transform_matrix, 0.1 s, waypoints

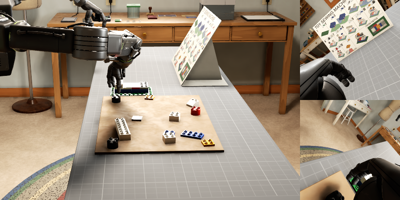R 461 -78 65, 0 1 -100, -13 99 1, 53, tips 13 7 105, 20 72 106, 5 72 106, -8 34 56, -18 33 50. L 483 339 203, 0 0 -100, -100 1 0, 44, tips 13 -11 104, 20 -67 105, 5 -67 105, -9 -34 55, -18 -32 50. Base. Camera 75 -1644 565, 30 90 -32, 95 -31 0
right matrix: -0.991 -0.131 0.000 0.461 -0.131 0.991 0.006 -0.078 -0.001 0.006 -1.000 0.065; gripper: 0.053; thumb: 0.013 0.007 0.105; index: 0.020 0.072 0.106; middle: 0.005 0.072 0.106; ring: -0.008 0.034 0.056; little: -0.018 0.033 0.050
left matrix: -0.006 -1.000 -0.001 0.483 -1.000 0.006 -0.005 0.339 0.005 0.001 -1.000 0.203; gripper: 0.044; thumb: 0.013 -0.011 0.104; index: 0.020 -0.067 0.105; middle: 0.005 -0.067 0.105; ring: -0.009 -0.034 0.055; little: -0.018 -0.032 0.050
base: 0.000 0.000 0.000

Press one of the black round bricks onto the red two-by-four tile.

right matrix: -0.991 -0.131 -0.002 0.461 -0.131 0.991 0.004 -0.078 0.002 0.004 -1.000 0.064; thumb: 0.013 0.006 0.105; little: -0.017 0.033 0.050
left matrix: -0.006 -1.000 0.000 0.483 -1.000 0.006 -0.004 0.340 0.004 0.000 -1.000 0.203; little: -0.018 -0.033 0.049
